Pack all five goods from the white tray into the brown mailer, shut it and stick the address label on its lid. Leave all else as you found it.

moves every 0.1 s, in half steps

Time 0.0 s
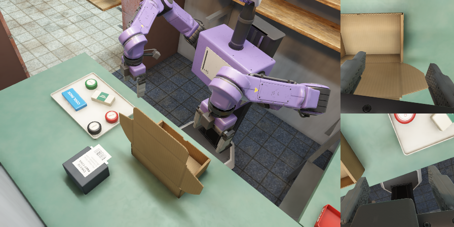C550 R483676423500600500442500581094e504628504 L546653353500600500558500419094e622627376

hold
R500496500 L500496500
R500488500e500488500 L500488500e500488500
R500476500e500476500 L500476500e500476500
R500462500e500462500 L501462502e502462499
R501450502e500452500 L501450502e500452500
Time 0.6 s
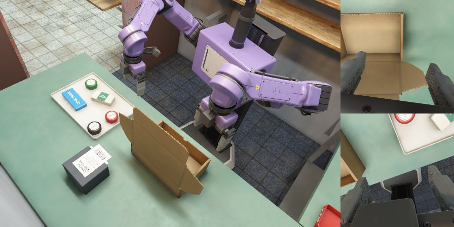C550 R483673423500600500442500581094e504625504 L546650353500600500558500419094e622624376

R500438500e502446499 L501438502e498444504
R500434500e503442498 L500434500e496440505
R500438500e502444499 L500438500e498442504
R501444502e500444500 L500444500e498444501
R500448500e500446500 L500446500e500446500
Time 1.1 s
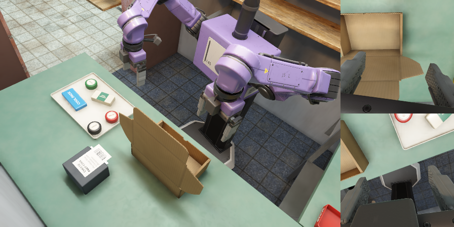C550 R483660423500600500442500581094e505613504 L546637353500600500558500419094e621612377

R500446500e500446500 L500446500e500446500
R500446500e500446500 L500444500e500446500
R501444502e500446500 L500444500e500446500
R500448500e500446500 L500448500e500446500
R500446500e500446500 L500448500e500446500
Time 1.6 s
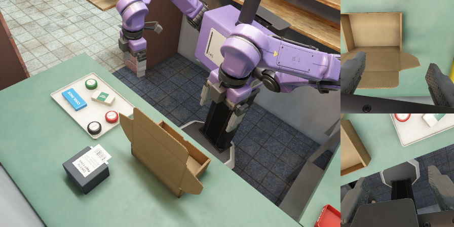C550 R483649423500600500442500581094e505602504 L546626353500600500558500419094e621600377

R500448500e500446500 L500448500e502446499
R500444500e500446500 L500444500e500446500
R500446500e500446500 L501446502e500446500
R500446500e500446500 L501446502e500446500
R501446502e500446500 L501446502e500446500
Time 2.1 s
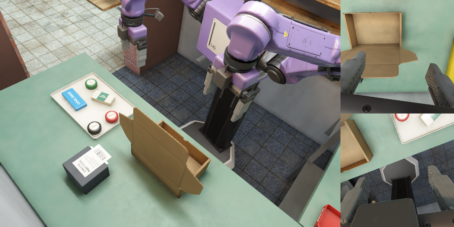C550 R483637423500600500442500581094e505590504 L546615353500600500558500419094e622589377

R501448502e498446501 L500448500e500448500
R500448500e498448501 L500448500e499448498
R500454500e498448501 L500454500e502450496
R500464500e496454501 L500464500e505458494
R500478500e497468502 L500478500e504472495
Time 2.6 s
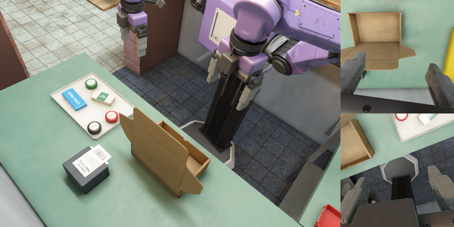C550 R483628423500600500442500581094e505579504 L546605353500600500558500419094e622578377

hold
hold
hold
hold
R500500500
R496502498499498506500
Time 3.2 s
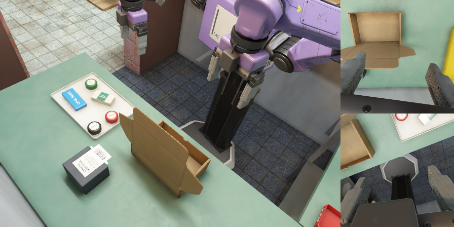C550 R483626423500600500442500581094e504578504 L546603353500600500558500419094e622577376

R491508494498496511500
R486514488497494517500
R483520483495492521500
R478524476494490526500
R475524469490486531500
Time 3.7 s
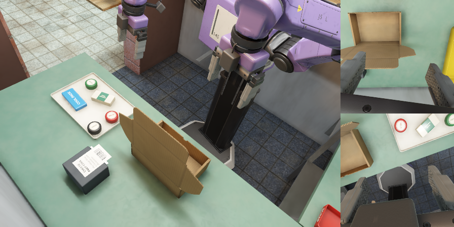C550 R480629421488599497439495579094e504578504 L546603353500600500558500419094e622576376

R474526460489482537500
R477526450486476539500
R483524441481472543500
R495522430477464543500
R509520420474458543500
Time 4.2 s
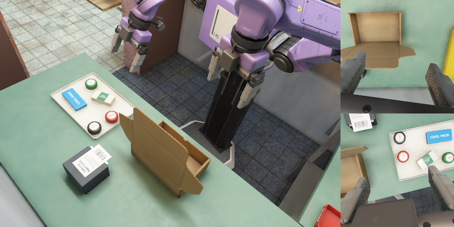C550 R476635410463591483429484569094e505578503 L546603353500600500558500419094e622576376

R530520410470450541500e504500492
R554520403468444538500e507498493
R574512401462440532500e507496495
R579492405452446522500e502496503
R564462418440460508500e497494517
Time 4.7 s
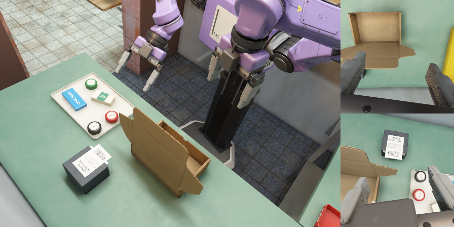C550 R486638390455571446413477543094e506578501 L547603353500600500558500419094e622576376

R544434434434474493500e494492526
R533420450433480479500e492490533
R537418462439480470500e493490535
R548424474446474462500e492490537
R562434488458470458500e492492537
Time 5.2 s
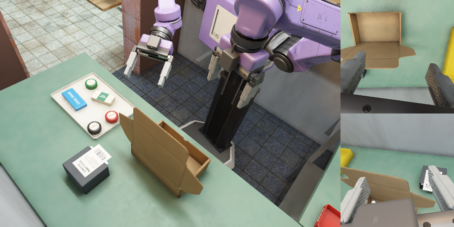C550 R496623379474543414405506532094e505576507 L546603353500600500558500419094e622576376

R573448502469464456500e492492537
R580464517481462452500e494494536
R582482533495460452500e494494536
R582500547510460451500
R578518562522462455500e495494535
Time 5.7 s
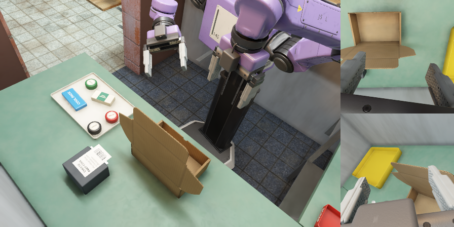C550 R512616382511534407409540504094e504574514 L546603353500600500558500419094e622576376

R569532573534466459500e495496535
R559544586545470463500e495496535
R544556596554478469500e497496534
R530566604560486474500e499496533
R513570608566494483500e500498532
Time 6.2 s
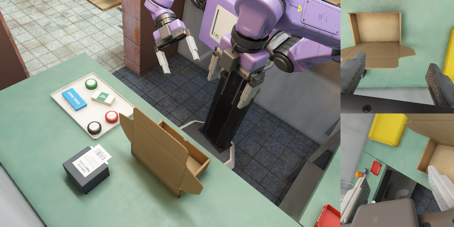C550 R524626400540554426422562504094e503573522 L546603353500600500558500419094e622576376

R498570612568500489500e499498530
R484568612569508497500e500498527
R471564611568514503500e500498527
R460558609565520508500e500500524
R449550605561524513500e500500524
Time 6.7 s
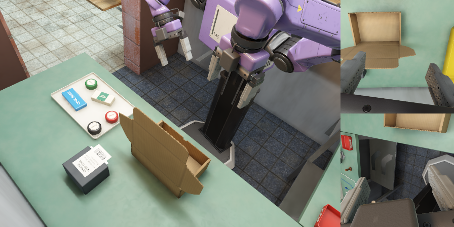C550 R521640424538581457425555537094e503573528 L546603353500600500558500419094e622577376

R445544598556526517500e501500522
R440536592551528520500e501500519
R440530584546528524500e500500517
R441520576540528525500e502500516
R444514567533528526500e500500514
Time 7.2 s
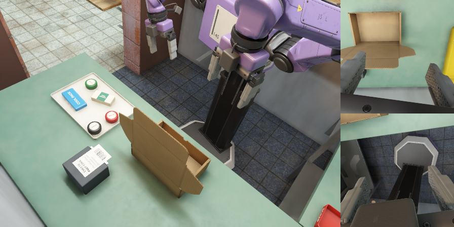C550 R509647443520597483430526567094e503573533 L546603353500600500558500419094e622576376

R450510557526526523500e502500513
R455506547522522521500e501500512
R462504539518518519500e500500507
R469502532513514515500e502500506
R477500523510510510500e501498504
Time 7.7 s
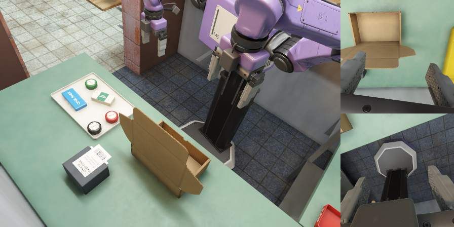C550 R500649453503600497439504579094e503573536 L546603353500600500558500419094e622576376

R486500515506506508500e501498502
R495498506503504505500
R498500501501502502500
hold
hold
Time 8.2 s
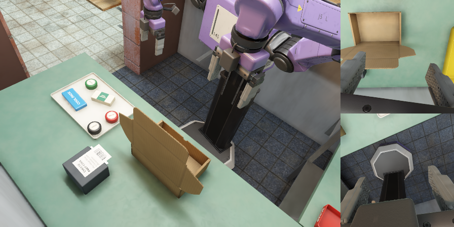C550 R498649455500600500442500581094e503573536 L547603353500600500558500419094e622576376

hold
hold
B502500505
B506500518
B512500536
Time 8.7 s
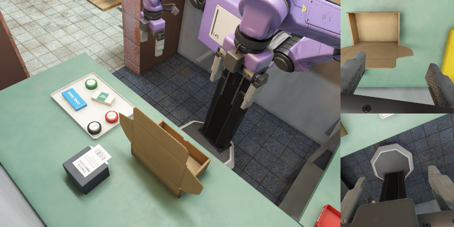C550 R498649452500600500440500580094e501573534 L549603352500600500561500421094e623576376

L501502494 B518501554
B522501564
R502500492 B524501567
R502500495 L503502496 B522501560
B518501550
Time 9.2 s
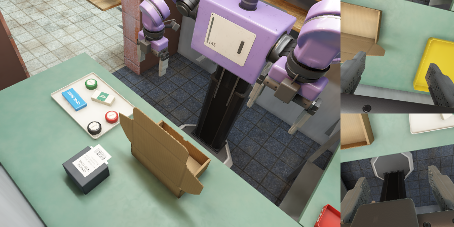C550 R500649422500600500424500565094e487573505 L572604335500600500576500435094e639576376

B511501532
R501498508
R499498509 L496496508
hold
hold
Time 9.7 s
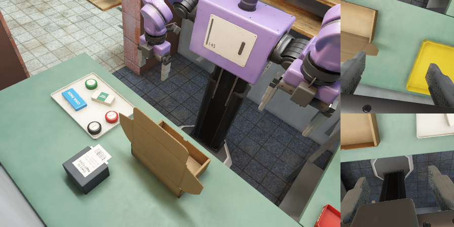C550 R501649418500600500422500562094e484573497 L576603334500600500579500438094e643576377

hold
hold
hold
hold
hold
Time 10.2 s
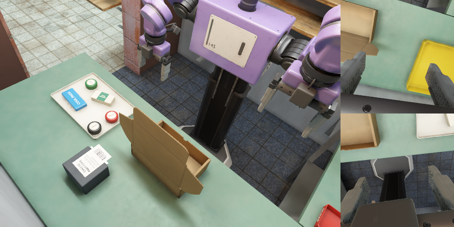C550 R501649418500600500422500562094e484573497 L576603334500600500578500438094e642576376

hold
hold
hold
B500500500 E496500
E477503
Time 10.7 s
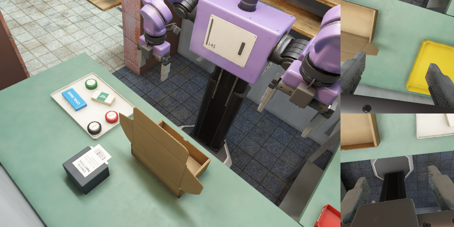C550 R501649418500600500422500562094e484573497 L576603334500600500578500438094e642576376

E449506
E424509
E419509
E437507
hold
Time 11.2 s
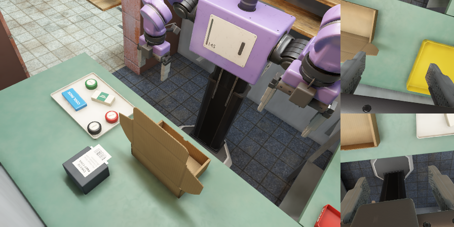C550 R501649418500600500422500562094e484573497 L576603334500600500578500438094e642576376

hold
hold
hold
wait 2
R457528511500480500481 L469542498506484513460
R413556525500460500500 L439586494514468525460
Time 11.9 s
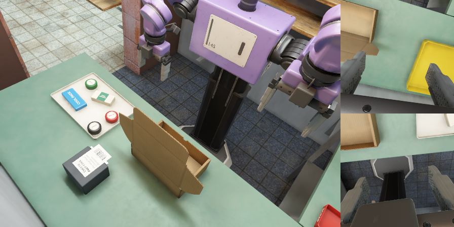C550 R500649418500600500421500561086e483574498 L575604334499600500579501439092e642577376

R377582535500444500500e426580543 L414624489519454534460
R365588536500440500500e428590546 L403632485520450538474
R362590536500438500500e436592545 L405630484521448540500
R367588538500438500500e449588541 L415620484524448540500
R369586538501438502500e457584536 L438592490534456531500
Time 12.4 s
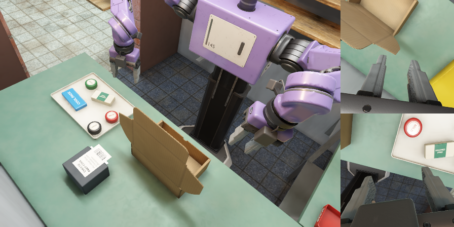C550 R473667425501600500403501523075e469591507 L556630331472595510591530472035e644588368

R369586538500438503500 L458564494549464521500
R365588536500438503500 L470542499561472513500
R364588538498440501500 L473534499566476509500
R364588538500440500500 L476530500567478508500
R365586536498440501500 L479526500567478508500e464554473
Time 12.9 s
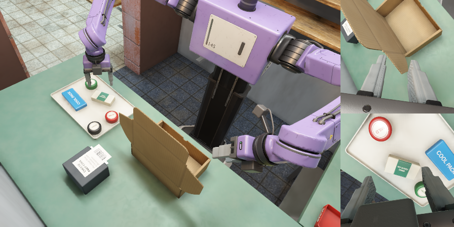C550 R446685433501600500402501478075e463606511 L549641331457582538590543508035e638596362

R367586538500438503500 L482524497567478508500
R365586536500438503500e487558479 L483522496567478508500
R365586536500438503500e488562468 L482520494567478508500
R371584534498442501500 L481518493567476508500
R409560526498458501500 L482518492567476508500
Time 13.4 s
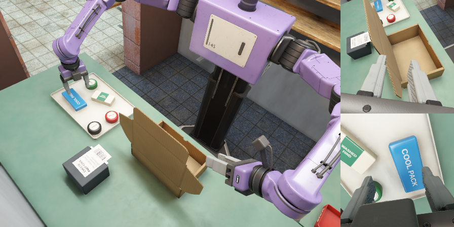C550 R418703441501600501421501438075e461618506 L545645330444553564583535543035e631609357

R452530512 L484516490566478509500
R486506502 L485516489566478509500
L487516488566478509500
L485516486567478508500
L484516485565478508500
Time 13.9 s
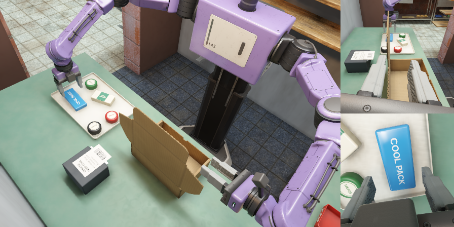C550 R412707443500600500428500431075e460621504 L542649328431516571572513568035e627622355

L487510488546484505500
hold
L499500498
hold
hold
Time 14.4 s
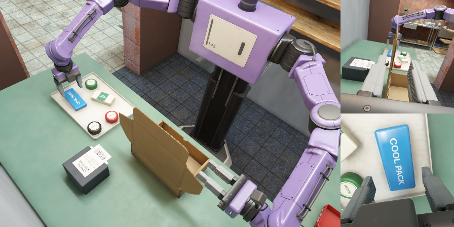C550 R412707443500600500428500431075e460621504 L540650326426500567567500574035e627627355

hold
R502536493
R505570488500502500500
R505584490
R502568493500502500497
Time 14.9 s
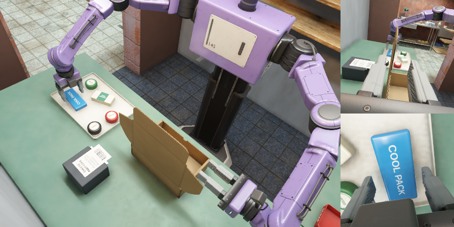C550 R413716441500600500427501432075e460625500 L540650326426500567567500574035e627627355

R499540498
hold
R501504502498500501497
hold
R500500500500500500497
